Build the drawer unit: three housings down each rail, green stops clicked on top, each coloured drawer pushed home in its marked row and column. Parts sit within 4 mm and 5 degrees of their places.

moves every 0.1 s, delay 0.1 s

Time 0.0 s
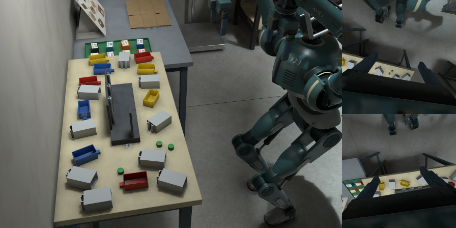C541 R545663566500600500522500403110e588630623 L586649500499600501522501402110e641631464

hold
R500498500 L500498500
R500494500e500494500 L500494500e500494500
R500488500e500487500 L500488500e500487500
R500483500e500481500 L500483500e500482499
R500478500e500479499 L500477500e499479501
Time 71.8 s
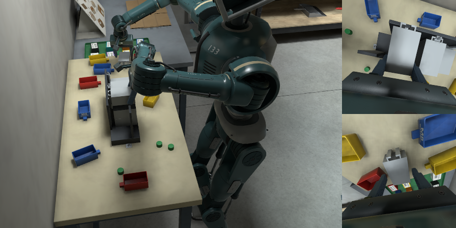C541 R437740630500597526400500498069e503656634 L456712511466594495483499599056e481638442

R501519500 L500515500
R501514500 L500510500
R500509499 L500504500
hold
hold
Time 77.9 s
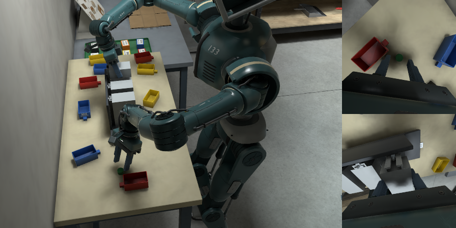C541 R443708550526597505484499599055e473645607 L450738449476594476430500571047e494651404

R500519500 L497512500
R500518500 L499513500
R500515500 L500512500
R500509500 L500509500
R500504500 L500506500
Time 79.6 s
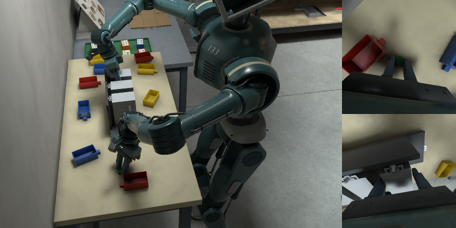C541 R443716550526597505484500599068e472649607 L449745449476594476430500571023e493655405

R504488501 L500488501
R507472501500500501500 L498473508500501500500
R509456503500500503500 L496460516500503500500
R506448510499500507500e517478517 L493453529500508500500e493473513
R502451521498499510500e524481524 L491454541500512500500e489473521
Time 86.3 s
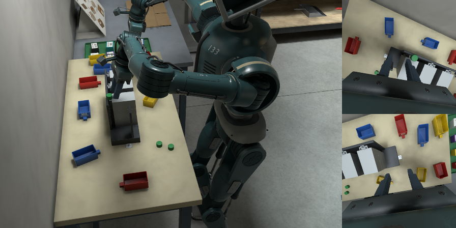C541 R455693572474596496483499599046e510650636 L448691489469594488461498592036e488628425

R521501439 L531506446500475497500e520497459
R522502439499500501500e449475468 L532509446500475498500e522501460
R522502440e447473459 L531510446501475498500e525504460
R521501440499500501500e447475449 L530510447501475498500e528505460
R521501439e449478440 L528510451501476498500e529506464
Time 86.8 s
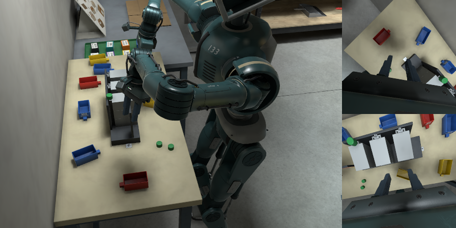C541 R467694537471596495483499599046e483638617 L465696458481596478421499562036e500628403

R522502439e455479431 L526510457501476498500
R522503439499500501500 L521508467501479498500
R522505439 L515506476501483498500
R522511440 L508505487501489499500
R520518444500500501500 L503504496500495500500
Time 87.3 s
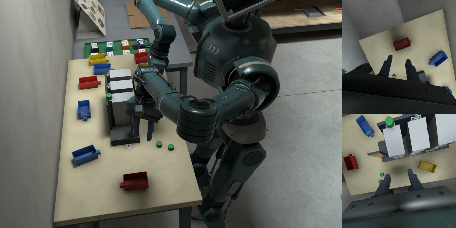C541 R477696507469595495483500599046e464630578 L473699444491597476407500536036e511632392

R518528448e492509429 L500502500500498500500
R516538454499499501500e497517438
R513548463e500527447
R509555472499500501500
R505555483499500501500
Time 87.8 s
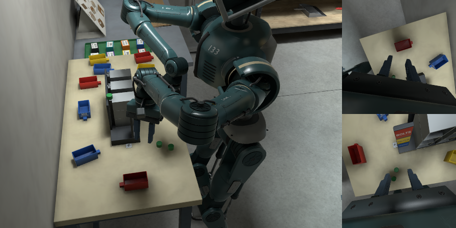C541 R485721484468594495483499599046e462641546 L473700444491597476406500534036e511632392

R503551491
R501541496499500501500
R500529499
R500517500
R499508500
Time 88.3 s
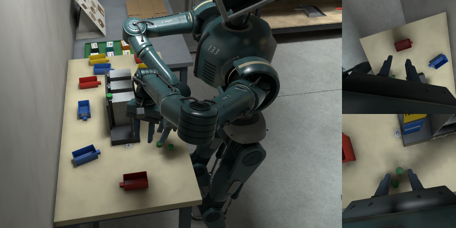C541 R486737482466594494483500599046e462654539 L473700444491597476406500534036e511632392

hold
hold
hold
R499503500
R497507500e500501498
R497511499
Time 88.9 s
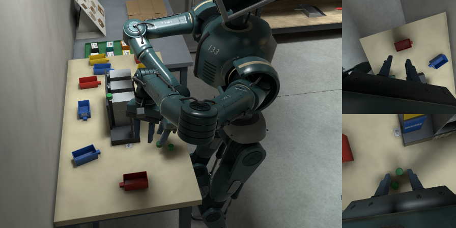C541 R485740482467594494483500599046e462655539 L473700444491597476406500534036e511632392

R498512499
R499513500
R500512500
R500510500
R500506500
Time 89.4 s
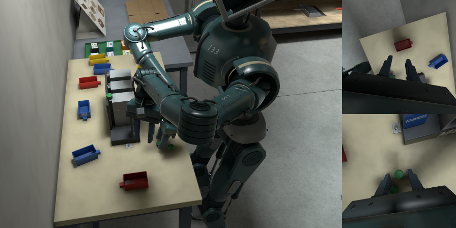C541 R484746482466594494483500599046e463658538 L473700444491597476406500534036e511632392

hold
hold
R500500500500500500466
hold
hold
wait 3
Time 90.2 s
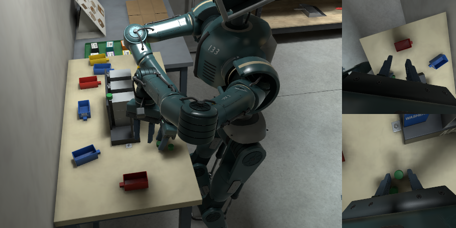C541 R484746482466594494483500599031e463659538 L473700444491597476406500534036e511632392

hold
hold
hold
hold
R500495500
R500488500
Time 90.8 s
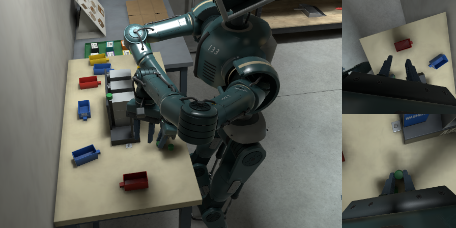C541 R484746482467594494483500599023e463658538 L473700444491597476406500534036e511632392

R500473500
R499457500e498470507
R497445503e499462511
R494441507
R489442513
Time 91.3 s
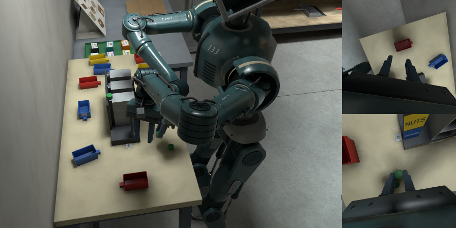C541 R483722483466594494483500599023e462643544 L473700444491597476406500534036e511632392

R484445519 L500499500
R477453527 L500495500
R470461535 L501493502
R466473540 L507498512
R463482544501500501500e509493560 L515508523499499500500
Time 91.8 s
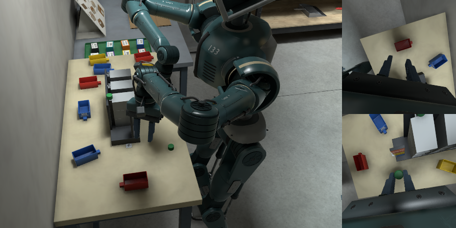C541 R472700497467594494483501599023e462631571 L474698445491597476406500534036e510631393

R461491546e512500560 L521521530498497500500
R460497547e515507559 L523532533498496501500
R460501548e518512556 L524538535498495501500
R461502548e521513550 L524539534497494501500
R460503548e523513545 L524540533497494501500
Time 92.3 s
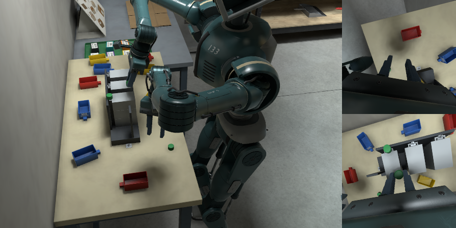C541 R452697522466594494483500599023e471635602 L485712462492596472404500528036e493636409

R461503547e523513539 L523539533498494501500
R464504543500501501500e521510531 L520537530498495500500
R468505538 L517533525498496500500
R476506528 L512528516499497500500
R485507518 L506521509
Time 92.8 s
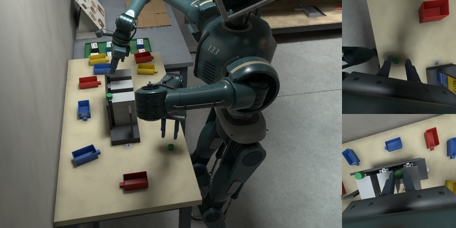C541 R433699545466594494484500599023e481640617 L496732477494594466402500519036e481650431

R493506508 L503513503
R498504502 L501506501
R500503500 L500502500
hold
hold
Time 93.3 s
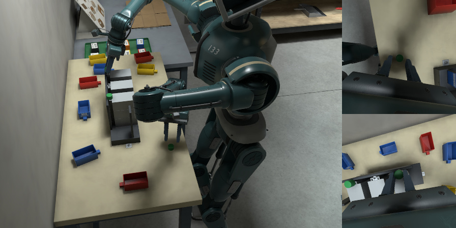C541 R430701548466594495484500599023e482642618 L497737479494594466402500518036e481653433

hold
R500501499
R500503499
R500504499
R500505500
R500505500
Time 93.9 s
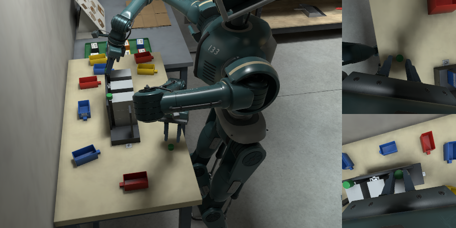C541 R430703548466594495484500599023e482642618 L497737479494594466402500518036e481653433

R500506500
R500507499500499500500
R501507499
R501508499
R501511499
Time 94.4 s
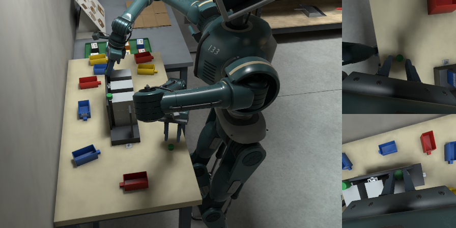C541 R430705548465593495483499599023e482643618 L497737479494594466402500518036e481653433

R501515500500500499500 L499501500
R501518500
hold
hold
hold
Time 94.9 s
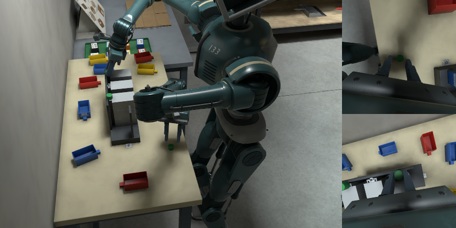C541 R430706548463593494484499599023e482644618 L498737479494594466402500518036e481653433

R501508499
R501502499
R501500499
R501499499
hold
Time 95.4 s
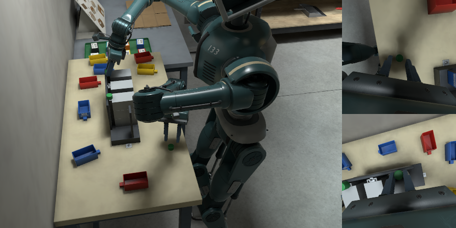C541 R430706548465594495484499599023e482644618 L497737479494594466402500518036e481653433

hold
R501499499
hold
hold
R501500499
R501501499
hold
R501501499500500500511
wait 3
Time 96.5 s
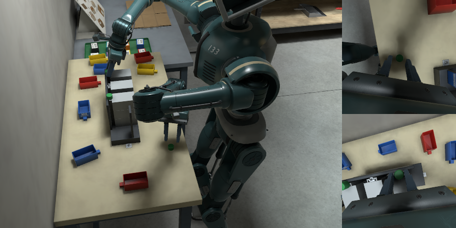C541 R430706548465594495484499599034e481644617 L497737479494594466402500518036e481653433

R500499501
R500494500
R499489500500500498500
R495488500502500490500
R493491499503500483466e486489482
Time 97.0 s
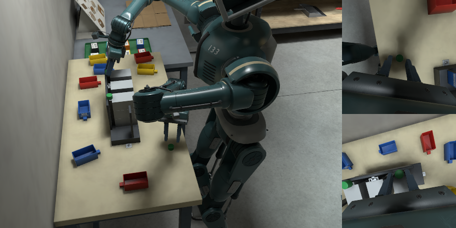C541 R430702548471596496484499599034e480642616 L497737479494594466402500518036e481653433

R495495498502500487500
hold
hold
hold
hold
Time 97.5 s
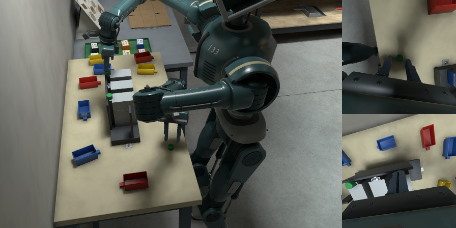C541 R429701548482598497483500599000e478640612 L497737479494594466402500518036e481653433

hold
R500503500
R500506500
R500509500
R500510500
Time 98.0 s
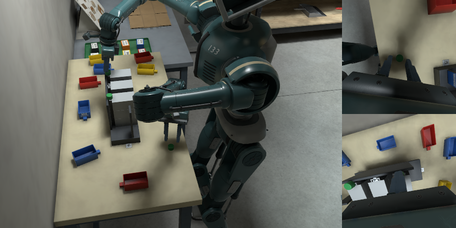C541 R428702547481598497484500599000e477641612 L497737479494594466402500518036e481653433

R500514500
R500517500
R500519501
R500520500
R500521500
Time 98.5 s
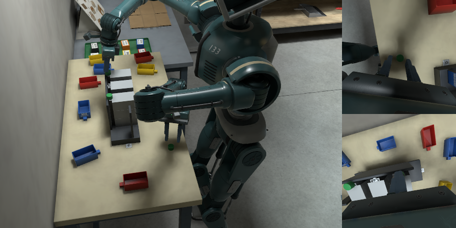C541 R429702547480598497484499599000e477641613 L498737479494594466402500518036e481653433

R500520500
R500515500
R500510500
R500504500
R500498500
R500496500
